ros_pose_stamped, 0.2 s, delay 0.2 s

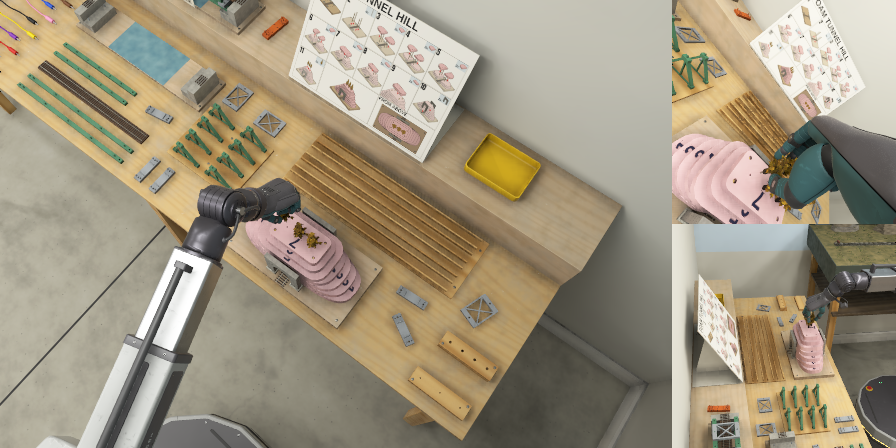R 741 190 219, 1 -24 -97, 100 8 -1, 18, tips 16 30 122, 23 65 123, 6 62 123, -8 29 66, -16 31 58. Base. Camera 459 -206 1386, 27 23 -93, 66 -75 0
pose: {position: {x: 0.7412, y: 0.1901, z: 0.2192}, orientation: {x: 0.672, y: 0.731, z: -0.087, w: 0.087}}
gripper: {position: 0.0182}
thumb: {thumb_x: 0.0158, thumb_y: 0.0301, thumb_z: 0.1220}
index: {index_x: 0.0235, index_y: 0.0645, index_z: 0.1230}
middle: {middle_x: 0.0058, middle_y: 0.0620, middle_z: 0.1228}
ring: {ring_x: -0.0077, ring_y: 0.0291, ring_z: 0.0657}
little: {little_x: -0.0165, little_y: 0.0308, little_z: 0.0582}
base: {forward: 0.0000, left: 0.0000, turn_left: 0.000}

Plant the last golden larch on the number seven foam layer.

pose: {position: {x: 0.7254, y: 0.1885, z: 0.2037}, orientation: {x: 0.672, y: 0.730, z: -0.087, w: 0.085}}
gripper: {position: 0.0036}
thumb: {thumb_x: 0.0165, thumb_y: 0.0411, thumb_z: 0.1188}
index: {index_x: 0.0234, index_y: 0.0594, index_z: 0.1219}
middle: {middle_x: 0.0056, middle_y: 0.0556, middle_z: 0.1210}
ring: {ring_x: -0.0082, ring_y: 0.0288, ring_z: 0.0634}
little: {little_x: -0.0157, little_y: 0.0309, little_z: 0.0595}
base: {forward: 0.0000, left: -0.0002, turn_left: 0.000}
